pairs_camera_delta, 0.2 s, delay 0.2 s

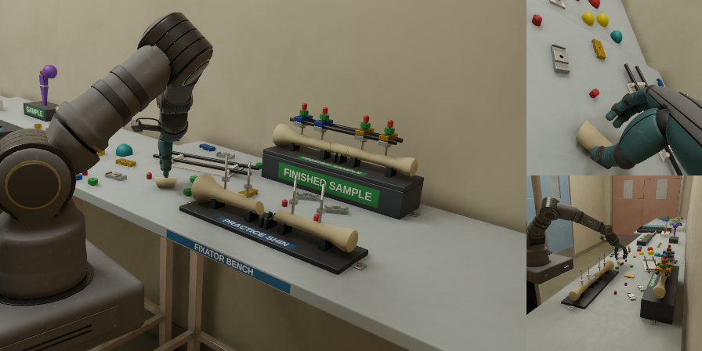R -229 -15 1218, -7 95 30, -19 -31 93, 36, tips 13 15 104, 20 64 105, 5 64 105. Base. Camera 423, 7 -95 -31

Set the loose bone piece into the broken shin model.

position x=-1 y=+26 z=+8 rotation rx=+0.1 ry=-0.1 rz=-0.1 grip=-10 thumb thumb_x=+0 thumb_y=+5 thumb_z=+0 index index_x=+0 index_y=-5 index_z=+0 middle middle_x=+0 middle_y=-5 middle_z=+0
